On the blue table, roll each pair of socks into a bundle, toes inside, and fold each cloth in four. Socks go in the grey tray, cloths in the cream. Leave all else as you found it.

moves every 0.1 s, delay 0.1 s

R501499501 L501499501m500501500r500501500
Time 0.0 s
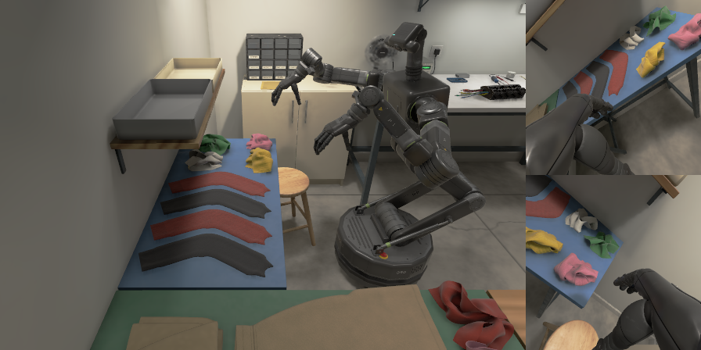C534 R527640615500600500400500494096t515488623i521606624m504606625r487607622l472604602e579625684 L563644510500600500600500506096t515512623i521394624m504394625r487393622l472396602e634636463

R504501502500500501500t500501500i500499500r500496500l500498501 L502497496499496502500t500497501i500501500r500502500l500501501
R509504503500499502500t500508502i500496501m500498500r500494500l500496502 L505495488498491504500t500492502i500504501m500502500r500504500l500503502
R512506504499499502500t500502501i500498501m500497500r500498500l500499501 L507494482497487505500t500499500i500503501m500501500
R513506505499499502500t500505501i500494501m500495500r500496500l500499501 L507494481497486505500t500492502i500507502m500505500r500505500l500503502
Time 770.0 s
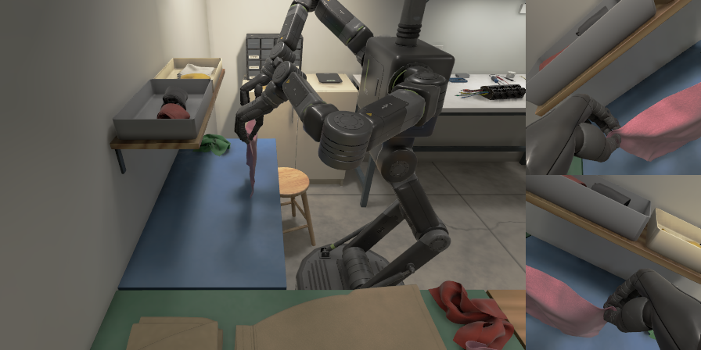C534 R488615526495596472400495499000t515540625i522552626m505549626r487547621l472549609e544527599 L489615476494600505600506500000t514457622i522446625m504446625r487450621l472448609e541578399

R512503502500500499500e500506508 L512502500500500498500
R521506502500500497500e500512515 L521505501500500498500
R526507503500500497500e499516517 L526508501500500497500
R526507503500500497500e499516516 L526508501500500496500
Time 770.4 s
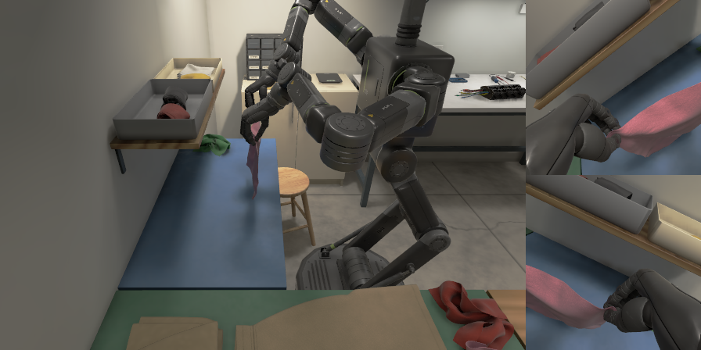C534 R494617526498596472400498500000t515540625i522552626m505549626r487547621l472549609e544530603 L494617476497600505600503500000t514457622i522446625m504446625r487450621l472448609e542579398

R520507502500500497500e499514512 L520506501500500497500
R513507502e498513507 L513506500500500498500
R510507501500500498500e498511507 L510506500500500498500
R510506501500500498500e498510506 L510506500500500498500
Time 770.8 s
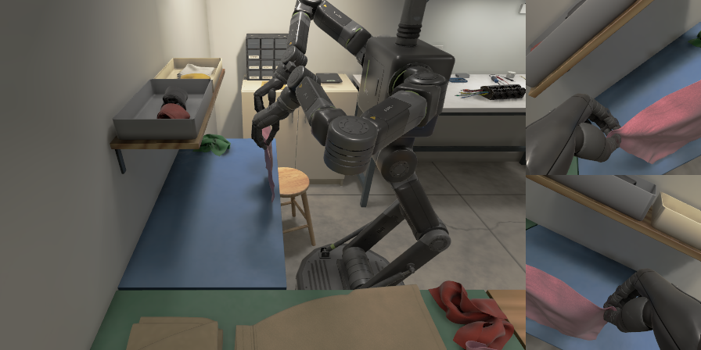C534 R502620527501596472400501500000t515540625i522552626m505549626r487547621l472549609e544536608 L502620476501600505600499500000t514457622i522446625m504446625r487450621l472448609e544580396

R511506502500500498500e499509506 L510506500500500498500
R510506501e498511506 L509506500
R504508501e496514505 L504508500500500499500
R498509500e494515503 L499510500
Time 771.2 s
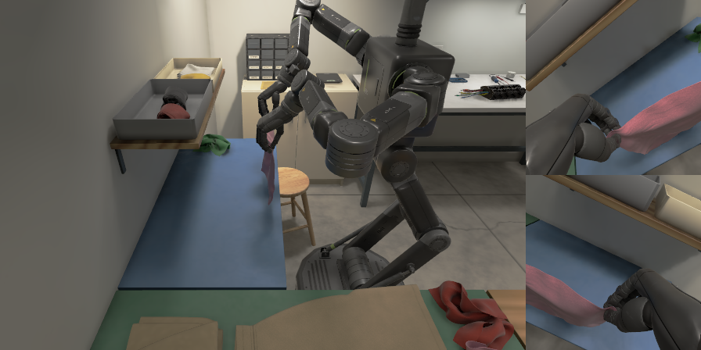C534 R505623528503596472400503500000t515540625i522552626m505549626r487547621l472549609e543540611 L506623476503600505600497500000t514457622i522446625m504446625r487450621l472448609e544581396

R495510500 L495510500500500501500
R494511500500500501500 L494511500
R489516499500500502500 L488515499500500502500
R482520499500500504500e489529499 L482519499500500504500
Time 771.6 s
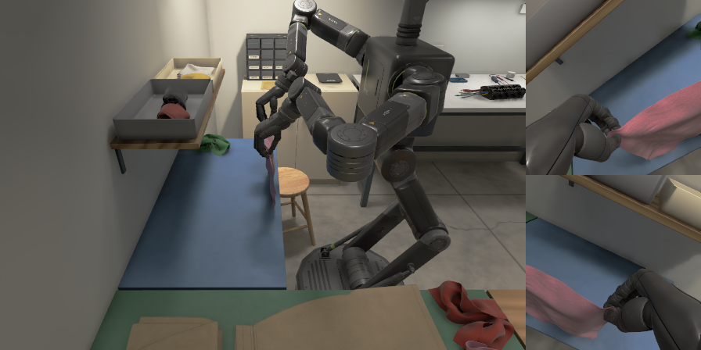C534 R503629528503596472400503500000t515540625i522552626m505549626r487547621l472549609e540546611 L503628476503600505600497500000t514457622i522446625m504446625r487450621l472448609e545584396

R479521499500500505500e490530501 L479521499500500505500
R478521500500500505500 L479521499500500505500
R479520499500500506500 L479520499500500506500
R479520499500500506500 L479520499500500506500
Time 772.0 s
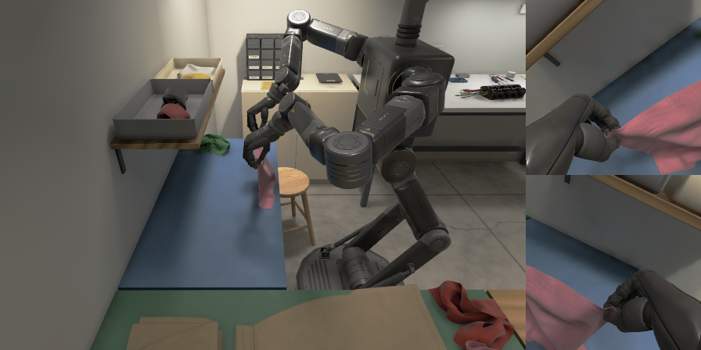C534 R493638527496596472400496499000t515540625i522552626m505549626r487547621l472549609e536557610 L493638475496600505600504500000t514457622i522446625m504446625r487450621l472448609e545589397

R477520499500500506500 L477521498500500506500e498508505
R475521499500500505500 L475522498500500506500
R474522498500500505500 L473521499500500506500
R473522499500500506500e492521489 L474522499500500505500e498508504
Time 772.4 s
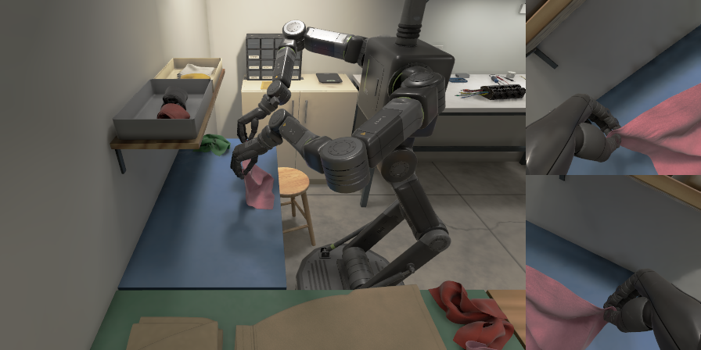C534 R482648527489595472401488499000t515540625i522552626m505549626r487547621l472549609e532566607 L482648474488599505599512500000t514457622i522446625m504446625r487450621l472448609e544593399

R475520499500500506500e493519489 L476520499500500505500e497512508
R477518499500501505500e494519490 L477518499500500505500e498514509
R478517499500501505500e495520490 L478517499500500505500e498513509
R478516499499500505500e496519490 L478516498501499506500e497511509
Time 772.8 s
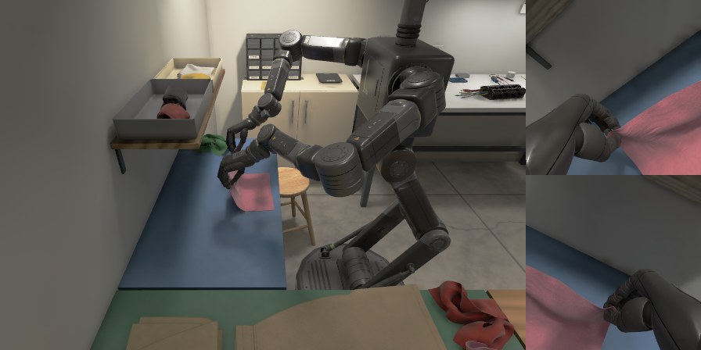C534 R472656526483595473402482499000t515540625i522552626m505549626r487547621l472549609e529574603 L472656474482598505598518499000t514457622i522446625m504446625r487450621l472448609e543598403

R482513499499500505500 L482514499501499505500
R485509499500500504500 L485510500500500503500
R487507500500500503500 L486506500500500503500
R488507500500500503500 L488506499500500503500
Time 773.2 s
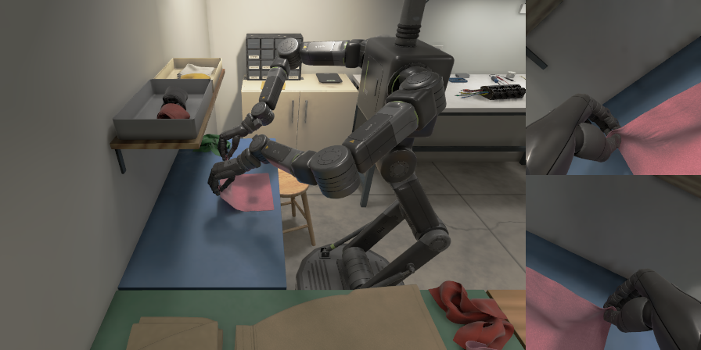C534 R462662525476593472403475499000t515540625i522552626m505549626r487547621l472549609e528581599 L462662473476597505597524500000t514457622i522446625m504446625r487450621l472448609e541602406

R493504500 L494504499
hold
hold
L501498500
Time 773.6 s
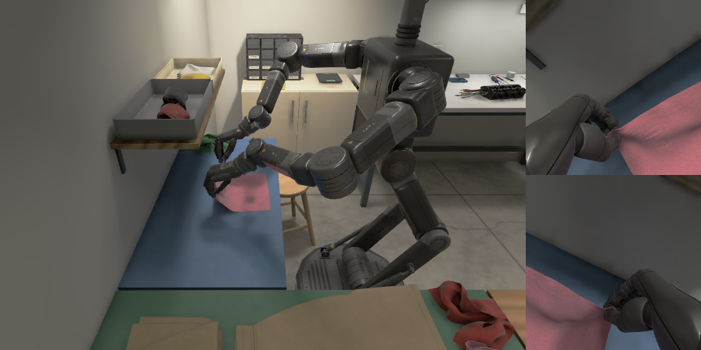C534 R459664525475593472404473499000t515540625i522552626m505549626r487547621l472549609e527584598 L459664473474596505596526500000t514457622i522446625m504446625r487450621l472448609e541604408

hold
hold
L500499501
hold
L500498500
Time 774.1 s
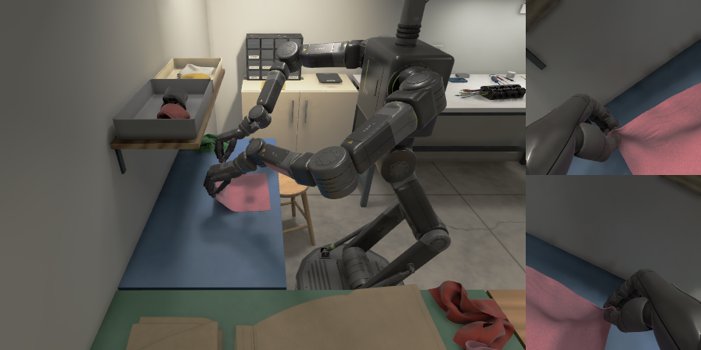C534 R459664525474593472404473500000t515540625i522552626m505549626r487547621l472549609e527584598 L459664473474596505596526500000t514457622i522446625m504446625r487450621l472448609e541604408

hold
hold
hold
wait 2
R510496501500499501500 L512497502500499501500
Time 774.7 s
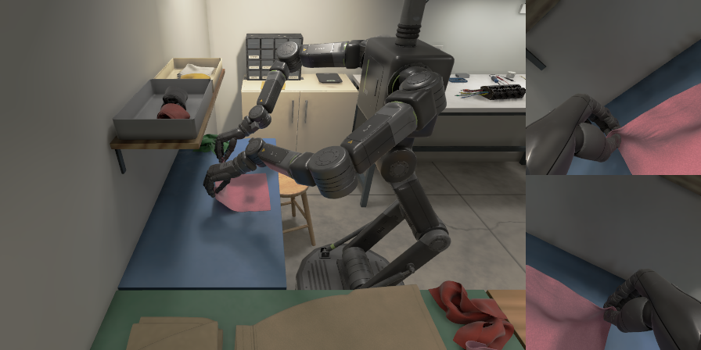C534 R459664525474593472404473500000t515540625i522552626m505549626r487547621l472549609e527584598 L459664473474596505596526500000t514457622i522446625m504446625r487450621l472448609e541604408

R520494502500499502500e505497511 L524494503500499502500
R525494503500499502500e506497513 L529493503500499503500
R525494503500498502500e507501513 L528494502500498503500
R526498503500498503500e508506513 L529498503500498503500
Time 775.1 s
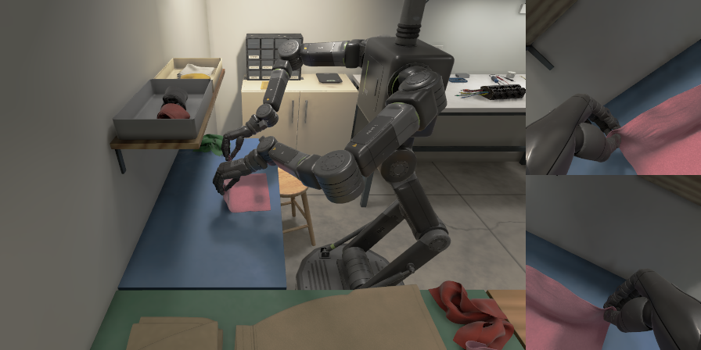C534 R467662526473592472404471498000t515540625i522552626m505549626r487547621l472549609e529583601 L468662474470595505596530502000t514457622i522446625m504446625r487450621l472448609e544605405

R527501503500498505500e509509513 L530500504500498504500
R528503504500498505500e509510512 L532503504499498505500
R528503504499498505500e510512512 L531503504499498505500
R526506503499498506500e509515509 L528507503500499505500
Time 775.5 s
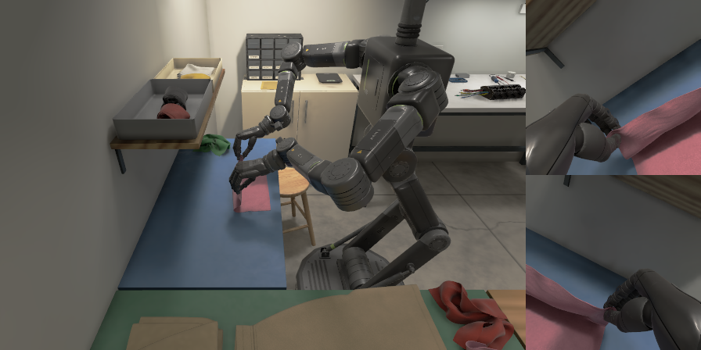C534 R478663528467590471407465495000t515540625i522552626m505549626r487547621l472549609e533587607 L481662475464593503593536504000t514457622i522446625m504446625r487450621l472448609e548608402

R524512502500499506500 L526511503500499506500
R522514502500499506500 L524514502499499506500e509514501
R522514502499499506500 L523515502499499506500e509513502
R519515501499500506500 L520515502500500506500e510513502
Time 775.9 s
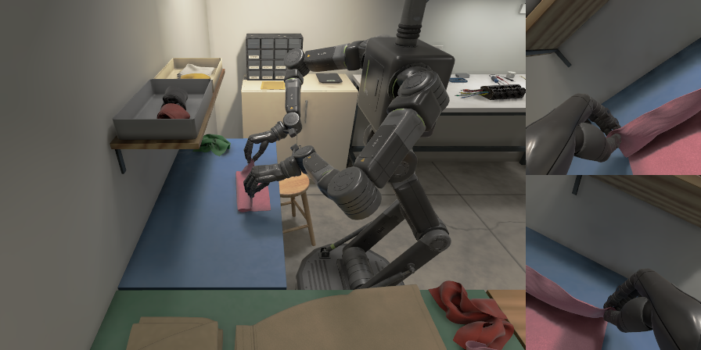C534 R487667528461587470410457494000t515540625i522552626m505549626r487547621l472549609e537594610 L490667476457590502590543505000t514457622i522446625m504446625r487450621l472448609e553615402

R516516500500500505500 L517516502500500505500e510513503
R515517500500500505500 L514517501500500505500e509513504
R513516501500500505500e510522500 L513516500500500505500e508512504
R511514501500500504500e512522502 L511514500500500504500
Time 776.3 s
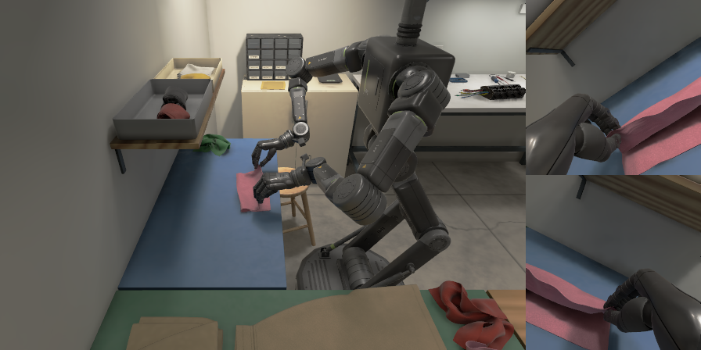C534 R495675529453583469414449494000t515540625i522552626m505549626r487547621l472549609e540602610 L498674477449586502586551506000t514457622i522446625m504446625r487450621l472448609e557620403

R507510501500500503500e510516502 L507510501500500503500
R505508501500500502500 L505508501499500502500
R505507500499500502500 L505507500
L503504500500500501500
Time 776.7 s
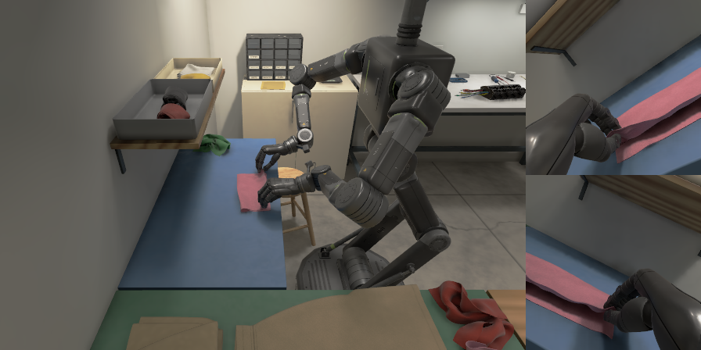C534 R497680529450581469416446494000t515540625i522552626m505549626r487547621l472549609e544609610 L501679477445584501584554505000t514457622i522446625m504446625r487450621l472448609e559624405

R501501500
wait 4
R500500500
hold
hold
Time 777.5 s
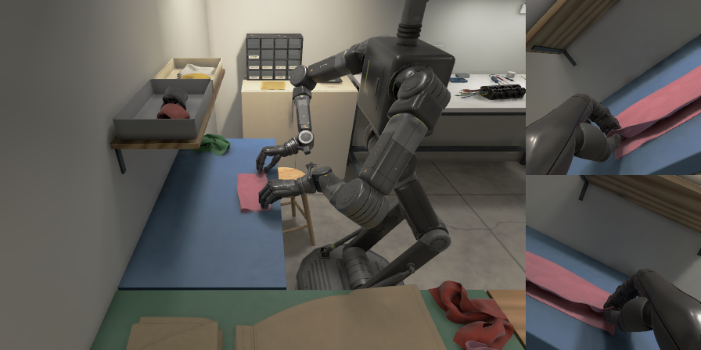C534 R498680529449580468417445494000t515540625i522552626m505549626r487547621l472549609e544611610 L501680477445583501583555505000t514457622i522446625m504446625r487450621l472448609e560625405

hold
R500499500t501517494i499492497m500495497r500501501l500501500 Lt502493498i499507498
R500498500t501511496i499495498m500499498r500503501l500503500 L500499499t501499500i499502499m500499500r500496500l500496500
R499498500t500499499i499506501m499508500r500510501l500509500 L499498499t501505502i499497500m500497501r500492500l501494500
R499498500t500501499i499501499m500504499r500505500l500505500 Lt501507502i500495500m500496501l500494500
Rt500495499i499506499m500509500r501507500l500509500 L500498500t501510501i500493500m500495500r500492500l501493500
R500498500t500498500i500501499m500503500r501502500l500503500 L500498500t500505501i500496500m500498500r500497500l500495500
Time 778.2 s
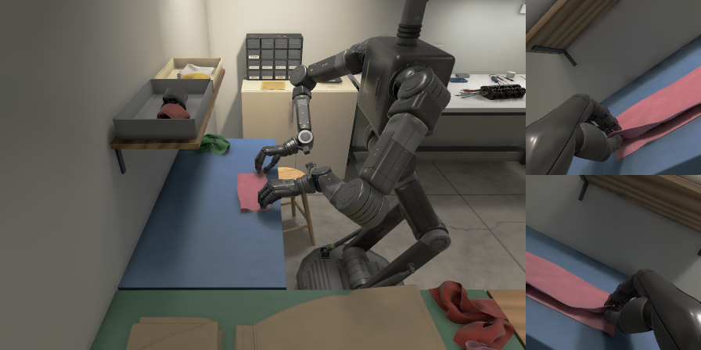C534 R497680529449580468417445494000t515540624i521555626m504554625r487554622l472555609e544611610 L501680477445583501583555505003t515461624i521444625m504443625r487443621l473443609e559624405

R500497500t500493500i500507500m500507500r500507500l500507500 L499497500t500505500i500495500m500496500r500495500l500494500
Rt500497500i500502500m500502500r500504500l500503500 Li500498500r500497500
R500498500t500492500i500507500m500507500r500508500l501507500 L500498500t500504500i500496500m500495500r500495500l500495500
R501498500l500506500 L501498500
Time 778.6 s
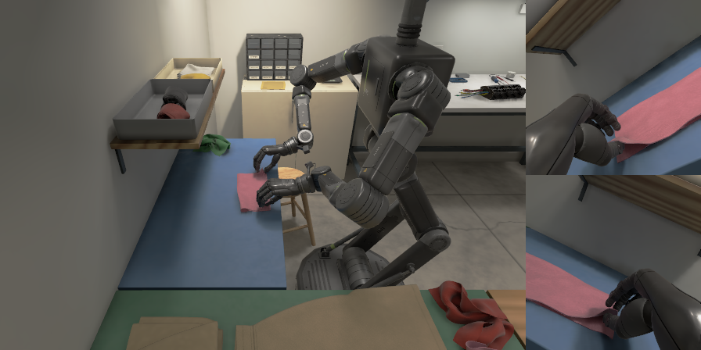C534 R497679529449580468417445494010t515535624i521560625m504560625r487560622l472561609e544610610 L500679477445583501583555505015t515468624i521438625m504439625r487438621l472436609e559624405

R506497500 L506497501
R512496501 L513496501
R516496501 L516496501
R517496501e502500502 L516496501
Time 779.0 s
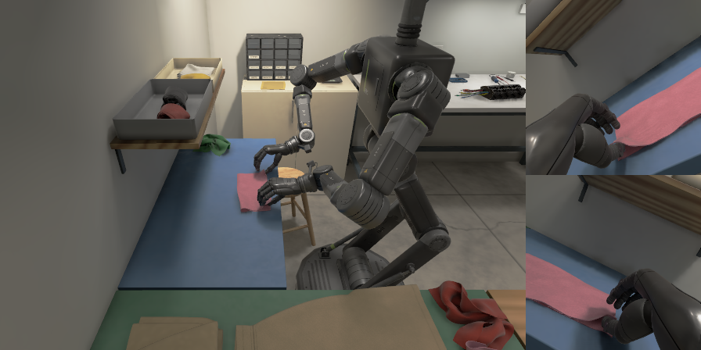C534 R498679529449580468416445495020t515529624i521564625m504565625r488565622l472567609e545610611 L502678477445583501583555505020t515470624i521436625m504435625r487435621l473433609e560624404

R516496501 L516496501
R513495501501499500500t500499500i500501500m500501500r500501500l500501500 L514495499t500501500
R507488503502495499500 L506490489504503498500e504485482
R500479504503491498500t500498500i500502500m500502500r500502500l500502500 L497483479508507495500i500499500m500499500l500499500
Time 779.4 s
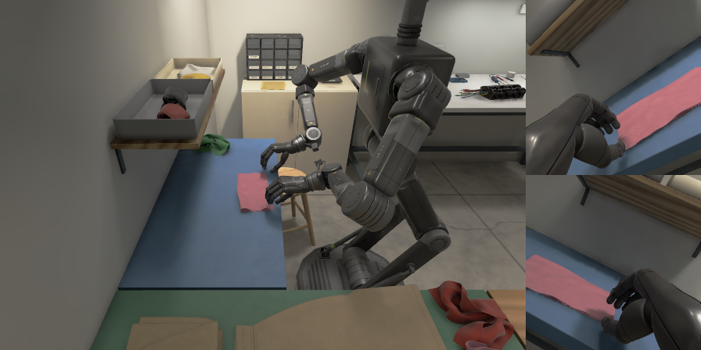C534 R506677530450580469417445494021t515529624i521565625m504565625r488565622l472567609e546610613 L509676477445583501583555505020t515471624i521436625m504435625r487435621l473433609e563625403

R496475504504490497500 L493479473510508494500
R495474503504489497500t500498500i500502500m500502500r500502500l500502500e508475521 L492478472510508495500t500501500r500499500
R495474504503489497500e509475520 L493478473510508495500
R495475504503488497500t500498500i500502500m500502500r500502500l500502500 L492479474510508495500
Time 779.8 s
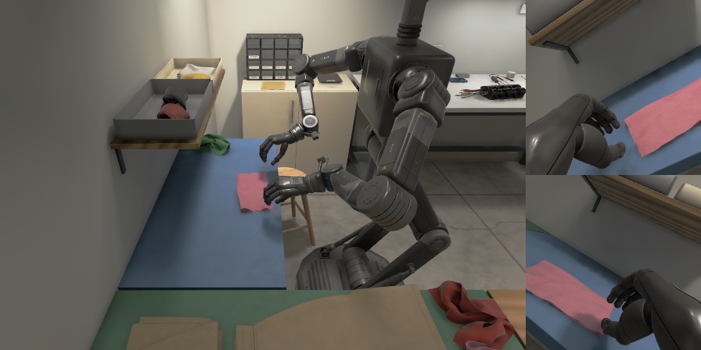C534 R505669531456583467416448481024t515527624i521566625m504567625r488567622l472569609e548600620 L508670469451586516587549503022t515471624i521435625m504435625r487435621l473432609e568610388

R494482500504488498500i500501500m500501500 L488484477510508494500
R491489496504488500500i500501500m500501500 L483489479511507494500
R489493494503487500500 L480491480511506494500
R488494494503487500500t500499500i500501500m500501500r500501499l500501500 L481492480510506494500
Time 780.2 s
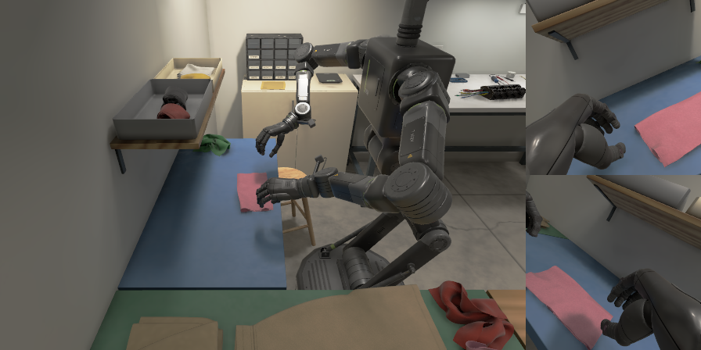C534 R503660531465587465420453464028t515525624i521568625m504568625r488569622l472571609e548590625 L504662459461586534591541500023t515472624i521435625m504434625r487434621l473432609e576596378

R489494495504487500500 L481492480510506494500
R489493495504487500500t500499500i500501500m500501500r500501500e492483496 L481492481510505494500
R489493494503487500500e491485494 L481492481510505495500
R490493494503487500500t500499500i500501500m500501500r500501500l500501500e492489493 L481492481511506495500
